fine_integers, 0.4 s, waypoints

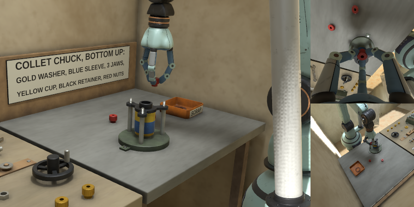R 363 42 172, 1 1 -100, -99 11 -1, 19, tips 0 -17 146, 15 9 146, -15 9 147. Base. Camera -314 936 434, 57 -77 -29, -79 -61 6
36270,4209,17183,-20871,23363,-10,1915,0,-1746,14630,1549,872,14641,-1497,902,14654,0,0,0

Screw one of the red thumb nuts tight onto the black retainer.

31088,6081,15059,-22043,22406,70,432,0,-750,14163,145,146,13896,-186,69,13919,-8,5,-1
